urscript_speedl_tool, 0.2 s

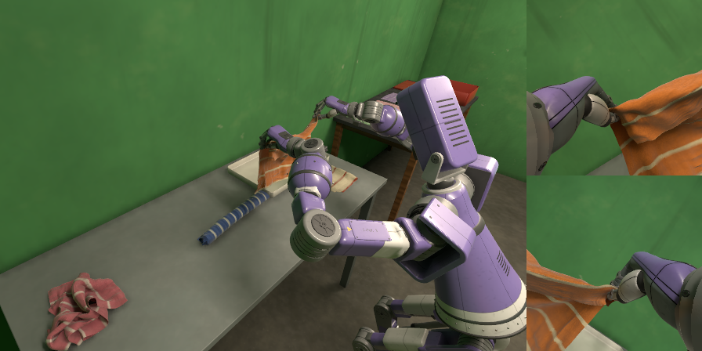R 241 501 1198, -59 72 37, -60 -70 38, 0, tips 15 40 125, 21 51 126, 4 49 125, -12 47 122. L 40 518 962, -46 73 52, 48 69 -54, 0, tips 13 -46 123, 21 -52 126, 2 -47 124, -12 -47 122. Base. Camera 1702, 3 56 83, 100 -5 0

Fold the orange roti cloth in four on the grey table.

speedl(in_tool([0.015, -0.057, 0.052, 0.11, -0.12, 0.10]), a=5) # right
rq_move(255) # right
set_thumb([0.000, 0.000, 0.000]) # right
set_index([0.000, 0.000, 0.000]) # right
set_middle([0.000, 0.000, 0.000]) # right
set_ring([0.000, 0.000, 0.000]) # right
speedl(in_tool([-0.023, 0.095, 0.091, -0.13, -0.08, -0.07]), a=5) # left
rq_move(255) # left
set_thumb([0.000, 0.000, 0.000]) # left
set_index([0.000, 0.000, 0.000]) # left
set_middle([0.000, 0.000, 0.000]) # left
set_ring([0.000, 0.000, 0.000]) # left
set_base([0.000, 0.000, 0.00])
